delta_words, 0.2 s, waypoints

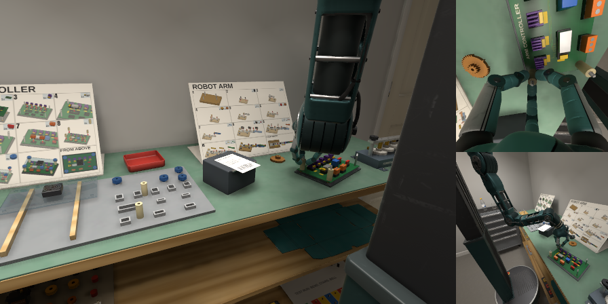R 256 313 757, 0 100 1, 0 1 -100, 14, tips 0 -14 153, 13 8 152, -14 8 152. Base. Camera 365, 1 36 93, 100 -3 0

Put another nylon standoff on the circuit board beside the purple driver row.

R left 3 up 18 ccw 1 open 5t500497500i503501500m497501500 B500500500
